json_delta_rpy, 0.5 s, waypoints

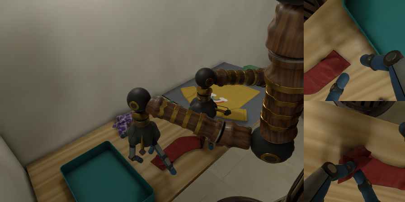R 395 30 103, 0 0 -100, 49 87 -1, 0, tips 0 -10 180, 116 0 177, -1 10 179, -116 0 177. L 436 336 126, 1 1 -100, -14 99 0, 38, tips 0 29 179, 146 0 158, 0 -28 179, -146 0 158. Base. Camera -43 625 778, 67 -48 -57, -63 -78 -8

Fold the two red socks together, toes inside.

{"right": {"position": {"x": 31.2, "y": 55.6, "z": -2.5}, "rotation": {"roll": 0.2, "pitch": -0.1, "yaw": 17.6}, "thumb": {"thumb_x": 0.0, "thumb_y": 35.2, "thumb_z": -26.6}, "index": {"index_x": -0.1, "index_y": 0.0, "index_z": 0.1}, "middle": {"middle_x": 1.2, "middle_y": -44.8, "middle_z": -38.7}, "ring": {"ring_x": -0.1, "ring_y": 0.0, "ring_z": 0.1}}, "left": {"position": {"x": -0.1, "y": 0.0, "z": -0.1}, "rotation": {"roll": -0.3, "pitch": 0.7, "yaw": 0.0}, "thumb": {"thumb_x": 0.0, "thumb_y": -0.9, "thumb_z": -0.8}, "index": {"index_x": -0.5, "index_y": 0.0, "index_z": 0.9}, "middle": {"middle_x": 0.0, "middle_y": 0.0, "middle_z": -0.5}, "ring": {"ring_x": 0.1, "ring_y": 0.0, "ring_z": 0.0}}, "base": {"forward": 0.1, "left": -0.2, "turn_left": 0.0}}
